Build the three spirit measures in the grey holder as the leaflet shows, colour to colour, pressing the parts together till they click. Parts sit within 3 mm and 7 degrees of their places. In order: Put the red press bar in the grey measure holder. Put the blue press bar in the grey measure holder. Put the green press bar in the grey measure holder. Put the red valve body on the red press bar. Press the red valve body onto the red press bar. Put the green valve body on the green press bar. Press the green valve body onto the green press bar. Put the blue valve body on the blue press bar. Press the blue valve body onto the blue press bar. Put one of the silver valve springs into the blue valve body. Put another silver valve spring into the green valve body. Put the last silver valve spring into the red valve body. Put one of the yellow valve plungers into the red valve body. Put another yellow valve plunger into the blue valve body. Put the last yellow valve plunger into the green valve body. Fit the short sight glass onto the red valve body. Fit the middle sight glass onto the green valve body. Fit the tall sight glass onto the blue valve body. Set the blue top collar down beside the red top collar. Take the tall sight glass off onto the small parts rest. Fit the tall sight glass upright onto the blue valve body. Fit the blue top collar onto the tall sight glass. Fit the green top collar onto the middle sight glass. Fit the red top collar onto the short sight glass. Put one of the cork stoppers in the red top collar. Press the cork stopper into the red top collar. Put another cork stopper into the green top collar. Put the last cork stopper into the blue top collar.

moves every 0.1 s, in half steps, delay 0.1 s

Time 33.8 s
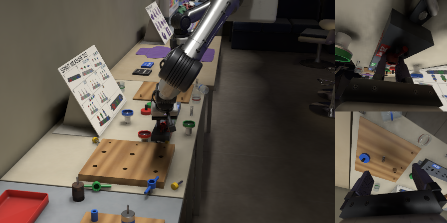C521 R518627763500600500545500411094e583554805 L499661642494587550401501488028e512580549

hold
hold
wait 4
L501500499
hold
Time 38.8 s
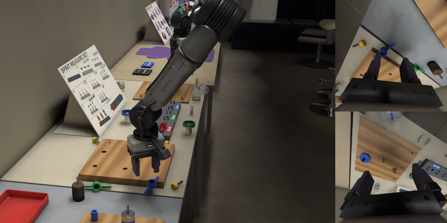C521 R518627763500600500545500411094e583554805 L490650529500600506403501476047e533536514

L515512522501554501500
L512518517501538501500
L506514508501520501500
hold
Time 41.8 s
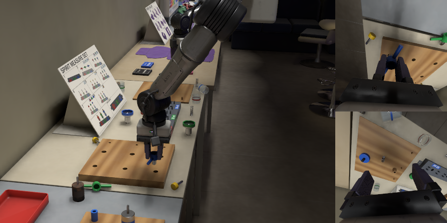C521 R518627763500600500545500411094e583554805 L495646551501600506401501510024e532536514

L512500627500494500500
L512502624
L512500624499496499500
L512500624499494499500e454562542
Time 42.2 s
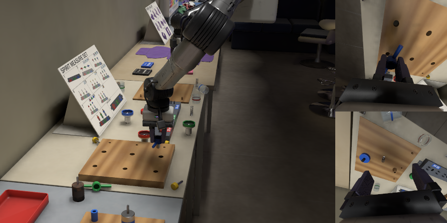C521 R518627763500600500545500411094e583554805 L497646578501600505400501507024e525548520

L512502624499494501500
L512502624499496501500
L515500624500496500500
L512500624500494500500
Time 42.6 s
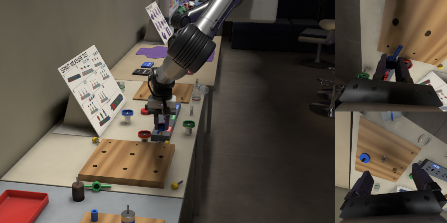C521 R518627764500600500545500411094e583554805 L500646605500600504400500503024e515563532

L512500624499494499500
L512500624497494500500e459568596
L512500624e462562601
L510500623500496500500e469558606
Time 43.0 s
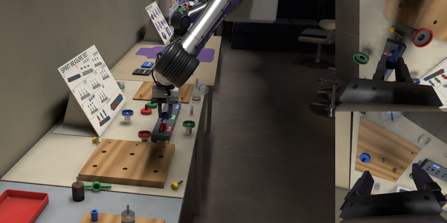C521 R518627764500600500545500411094e583554805 L502646632500600502400500499024e507579553

L512500621500494500500e476554612
L513500623499494501500e481548617
L512500624499494501500e488540621
L512500624
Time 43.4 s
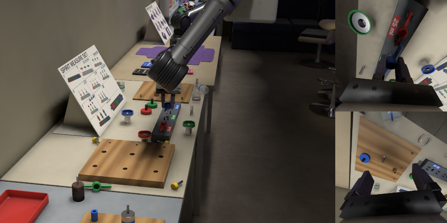C521 R518627764500600500545500411094e583554805 L505646660500600501400500494024e502589578

L513500623499496499500
L513500623499494499500
L513502620500494500500
L510512609499496501500
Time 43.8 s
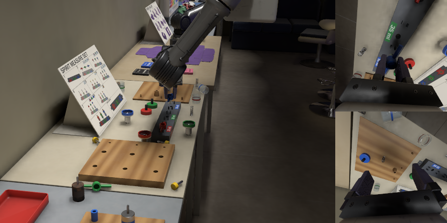C521 R518627764500600500545500411094e583554805 L507647686501600500400501490024e504594605

L510524592499496501500
L506538558
L502542527
L500530506
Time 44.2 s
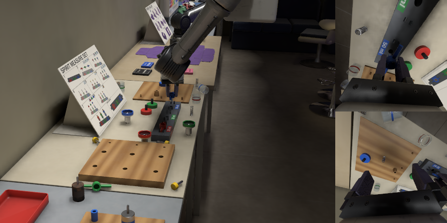C521 R518627764500600500545500411094e583554805 L509654700500600499401500488024e508595620

hold
L500500500
hold
L500502500
L500514500
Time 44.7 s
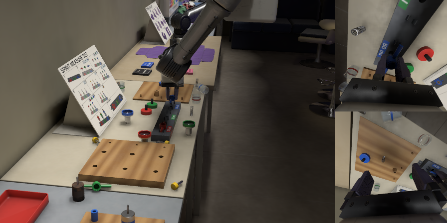C521 R518627763500600500545500411094e583554805 L509655701500600500401500488024e508595620

L500526500503502500500
L500532500
L500530500
L500520500
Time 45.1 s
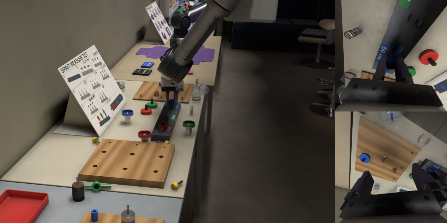C521 R518627763500600500545500411094e583554805 L509662701500600501401500489024e510596621

hold
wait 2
L500500500500500500516
hold
hold
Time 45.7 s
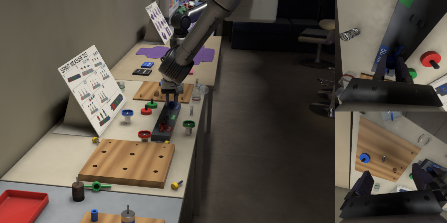C521 R518627764500600500545500411094e583554805 L509663701500600501401500489024e511596621

hold
hold
hold
hold
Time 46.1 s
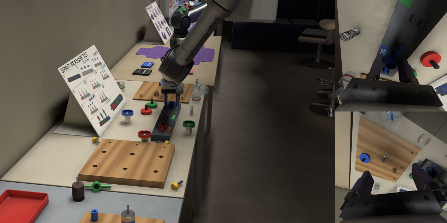C521 R518627764500600500545500411094e583554805 L509663701500600501401500489040e511596621

hold
L498472493500500500494e481492491
L494446483
L482442450499498501500
L471454414499498501500
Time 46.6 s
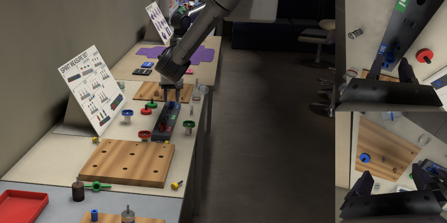C521 R518627764500600500545500411094e583554805 L507654696499600501401499489034e506595615

L463476391500498503500
L460494382
L461502381500498503500
L460504379499498504500
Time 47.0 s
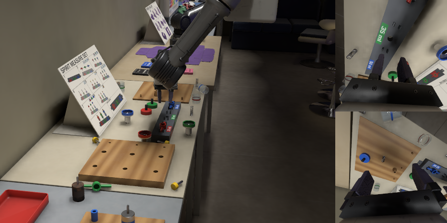C521 R518627764500600500545500411094e583553805 L499651671497600501401498487034e502592590

L459504381e494468393
L460502382499498504500e497462395
L460502382
L463504382500498503500
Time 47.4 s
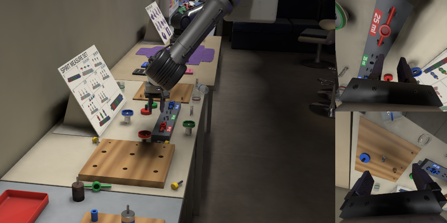C521 R518627764500600500545500411094e583554805 L490651645494600500401495486034e502584567

L461504384500498503500
L460504382
L460502382499500504500
L460502382499498504500
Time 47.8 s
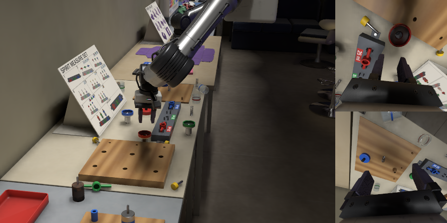C521 R518627764500600500545500411094e583554805 L482652619492600500401492486034e507574547

L461504384500498503500
L461504384500498503500e521446440
L461502381499498504500
L460502382499498504500
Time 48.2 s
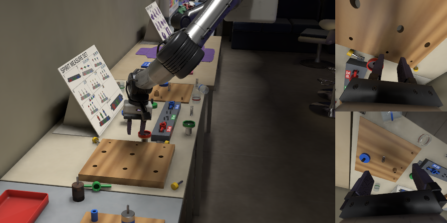C521 R518627763500600500545500411094e583554805 L474652594490599500402490484034e512563534

L461502384500498503500
L460502382500498503500
L460502382499498504500
L460502382499498504500
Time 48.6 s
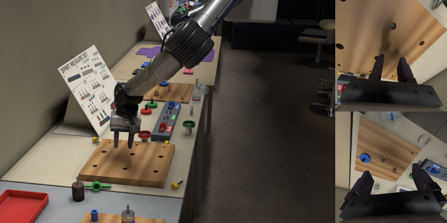C521 R518627763500600500545500411094e583554805 L465653568487599499402487483034e517555526

L461502384
L461502384500498503500
L461504384499498504500
L465508392499500504500
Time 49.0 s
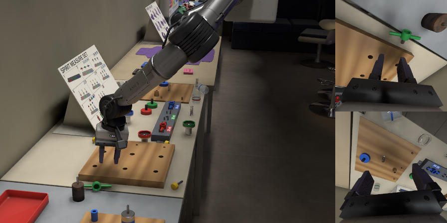C521 R518627763500600500545500411094e583554805 L457654542485599499403485482034e519551524

L472514416500500503500e490504507
L483520445
L491514475499500501500
hold
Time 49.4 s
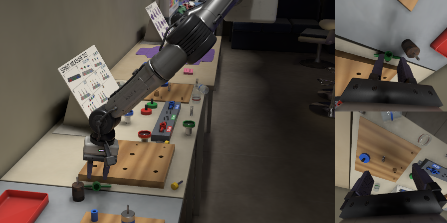C521 R518627764500600500545500411094e583554805 L452657529483599499403484481034e517553526

hold
hold
L500470500499496499496
L501444499498488496500
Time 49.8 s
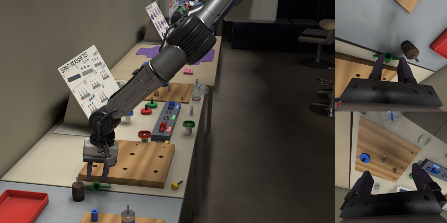C521 R518627764500600500545500411094e583554805 L453655529484599498403484480034e518551525

L503446497498466490500
L508466500498444482500
L511488505499432477500
L511506505502430474500
